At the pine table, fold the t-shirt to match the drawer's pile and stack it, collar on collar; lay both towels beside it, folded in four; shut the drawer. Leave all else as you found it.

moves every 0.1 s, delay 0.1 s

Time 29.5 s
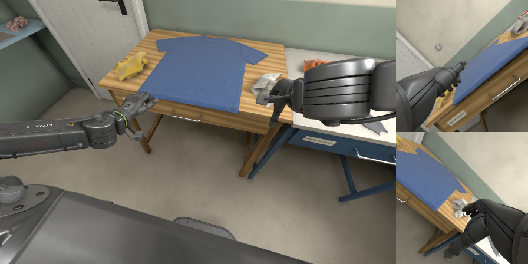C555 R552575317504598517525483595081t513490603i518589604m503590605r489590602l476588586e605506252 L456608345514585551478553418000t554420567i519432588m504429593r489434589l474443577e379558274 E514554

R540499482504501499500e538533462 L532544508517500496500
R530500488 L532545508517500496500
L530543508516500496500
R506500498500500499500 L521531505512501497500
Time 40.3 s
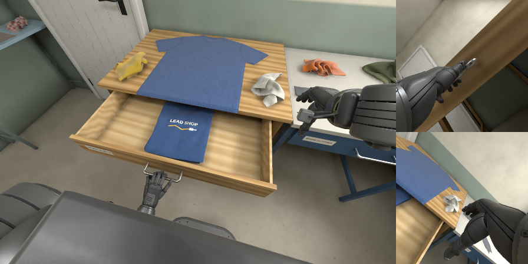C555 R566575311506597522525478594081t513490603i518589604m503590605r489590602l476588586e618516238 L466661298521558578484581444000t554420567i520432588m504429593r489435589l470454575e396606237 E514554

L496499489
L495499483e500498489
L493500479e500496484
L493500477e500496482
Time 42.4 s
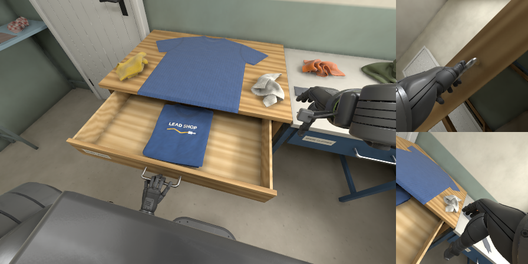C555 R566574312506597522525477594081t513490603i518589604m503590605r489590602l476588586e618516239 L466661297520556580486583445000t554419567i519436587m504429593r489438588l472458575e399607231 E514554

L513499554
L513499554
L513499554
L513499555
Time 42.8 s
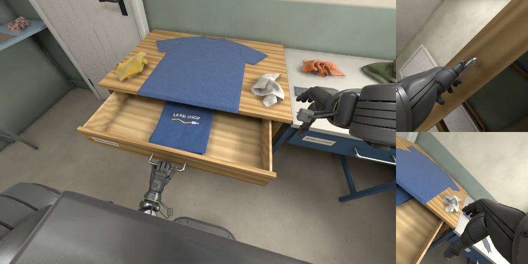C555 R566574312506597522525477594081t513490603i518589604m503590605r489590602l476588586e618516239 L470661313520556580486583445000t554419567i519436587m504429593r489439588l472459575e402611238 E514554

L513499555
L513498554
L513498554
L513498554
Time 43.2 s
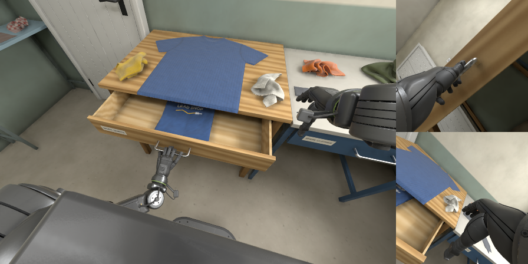C555 R566574312506597522525477594081t513490603i518589604m503590605r489590602l476588586e618516239 L474661329520556580486583445000t554419567i519436587m504429593r489439588l473459575e407616246 E514554

L513498554
L513498554l500500501
L513498553l500501501
L513498553l501502501
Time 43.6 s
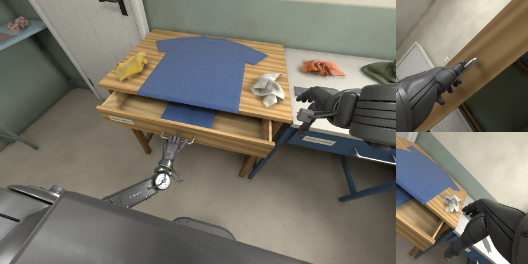C555 R566574312506597522525477594081t513490603i518589604m503590605r489590602l476588586e618516239 L478661345520556580486583445000t554420567i519436587m504429593r489439588l473460575e414620255 E514554

L513498553
L513498551l501502501
L511498543l501502501
L509499533l501502500
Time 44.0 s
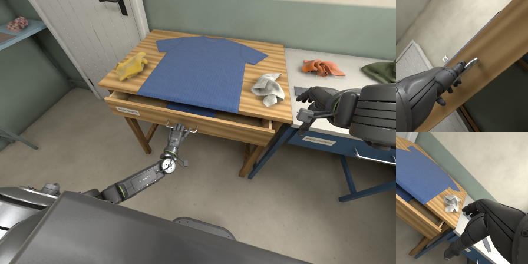C555 R566574312506597522525477594081t513490603i518589604m503590605r489590602l476588586e618516239 L482660361520556580486583445000t554420567i519436587m504429593r489439588l475463575e422621265 E514554

L507499525l501502500
L506499521l501502500
L506499520l501502500
L506499519l501502500
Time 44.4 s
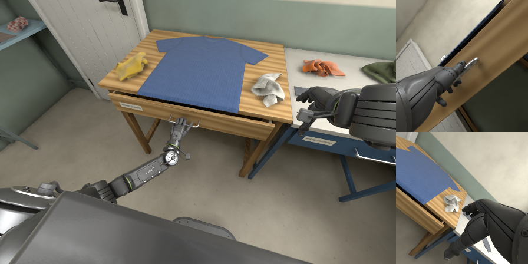C555 R566574312506597522525477594081t513490603i518589604m503590605r489590602l476588586e618516239 L484660368520556580486583445000t554420567i519436587m504429593r489439588l477465576e426621271 E514554

L505498515l501502500
Ll502501501
Ll502501500
Ll501501500
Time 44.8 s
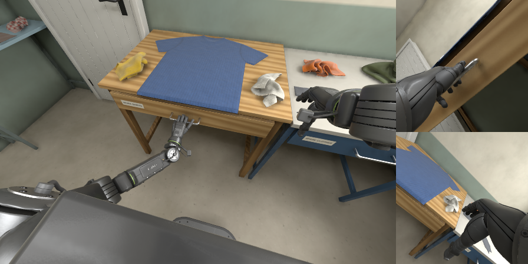C555 R566575312506597522525477594081t513490603i518589604m503590605r489590602l476588586e618516238 L485660372520557580486582445000t554420567i519436587m504429593r489439588l479469575e428621274 E514554

Ll501502500
Ll501502500
R498501500500502503500t500505501i500495501m500494500r500495500l500496502 L500496502l502502500
R496502502500506508500t500511501i500489501m500489500r500489500l500492504 L500489500
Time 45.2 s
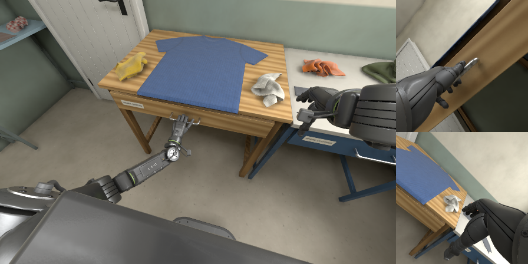C555 R566575311506597522525478594081t513490603i518589604m503589605r489590602l476588586e618516238 L485660372521557580486582445000t554420567i519436587m504429593r489439588l481471575e429621274 E514554

R493504504500510512500t500511501i500487501m500488500r500488500l500492504 L500483499l501501500
R491504504499512514500t500512500i500489500m500488500r500488500l500494503 L499478498l501501500
R491504504499513515500t500511500i500489500m500488500r500488500l501493502 L498478497l502502500e493501490
R491505505498514516500t500512500i500489500m500488500r500488500l501490502 L498478496l502502500e493502490
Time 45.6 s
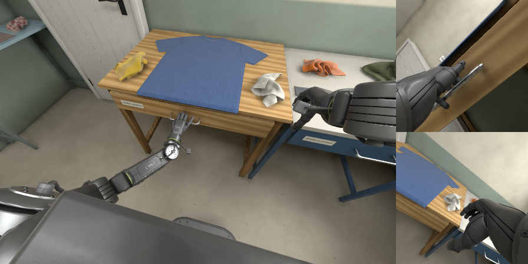C555 R564576313495598521538482591058t513504605i518574606m503575605r490575602l476579590e617516240 L485655372521557579486582444000t554420567i519436587m504429593r489439588l483473574e426621273 E514554

R491505505499514516500t500504500i500499500m500499500r500494500 L497477490
R490505505498514515500t501515498i500494499m500497499r500495500l500492500 L494476479l501501499
R490504505499514515500t500502500i500496500m500496500r500497500l500497500 L492474470
R490504504498514515500t500503500m500495500l500496500 L491474464
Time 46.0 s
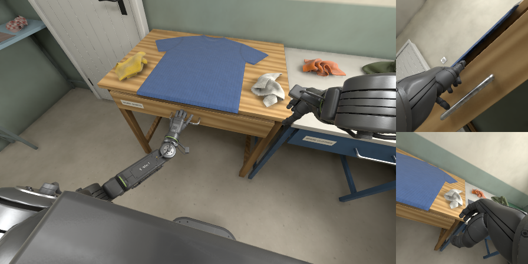C555 R560578315481596521554492584038t513516604i518566605m503568605r490566602l477568592e616517244 L484648367521558579485582444000t554420567i519436587m504429593r489439588l485475574e423621268 E514554

R490504505498515515500t500502500i500498500m500499500 L491474462
R490505505498515515500t501515497i500493498m500498499 L490474462
R490505505498515514500t500499500i500500499m500499500 L492472469499500500500
R490505504498515514500i500502500e495500512 L496468481496501501500
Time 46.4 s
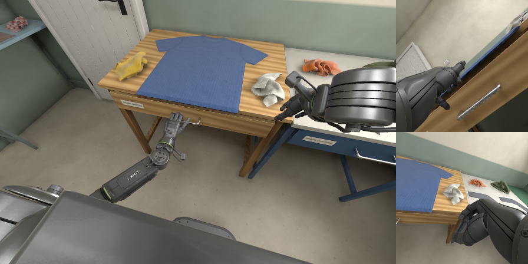C555 R557579317469592523568505573026t513523603i518560604m503564605r490564602l477565592e615518248 L481639355521558579485582444000t554420567i519436587m504429593r489439588l485475573e415620258 E514554

R491505504498515514500i500504501e495500511 L500464491494502502500e479484510
R491505505498515514500 L503462497493503502500e477481521
R490505505497516514500 L504461498492503503500
R490505504497516514500 L504461498491504503500
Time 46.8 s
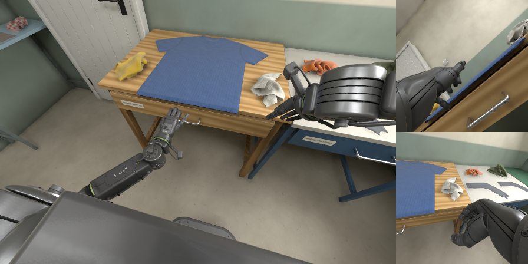C555 R553581319459587527578518560035t513516604i518563605m503564605r490564602l477565592e614518252 L481628352522563574483578439000t554420567i519436587m504429593r489439588l485475573e408615259 E514554

R490505503497516514500 L504461498491504503500
R490505503497516514500 L504461498491504503500
R490505503497516514500 L503461499491503503500
R490505504497516513500 L503461499491503503500
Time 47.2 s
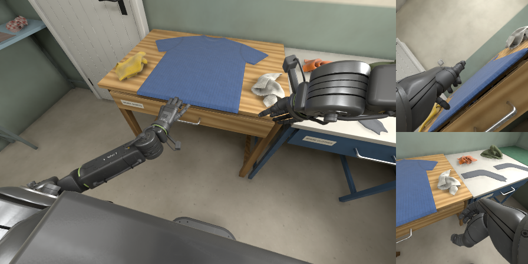C555 R550582320451581533583533544035t513515604i518563605m503563605r490564602l477565592e612519256 L482615352522571567477570433000t554420567i519436587m504429593r489439588l485475573e402607268 E514554

R490505504496516513500 L503468503492503503500
R490505503496517512500 L502478510494503505500
R490506502496517513500e493502511 L501488516495503507500
R490506502496517512500 L500494521496503508500
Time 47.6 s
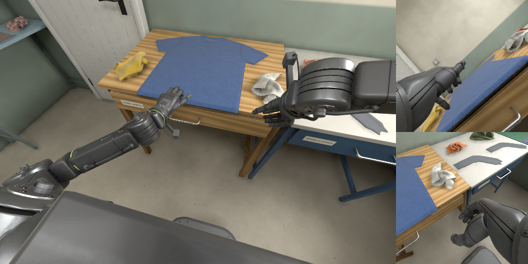C555 R546584322446575539584547526035t513515604i518563605m503563605r490564602l477565592e611521259 L483606353520578560472563428000t554420567i519436587m504429593r489439588l485475573e399600278 E514554

R490506502496517512500 L500496522496503508500
R491506502495517512500 L500497523497503508500
R490506501495517512500 L500496523497502508500e506487522
R490506501495517512500 L500496523497502508500
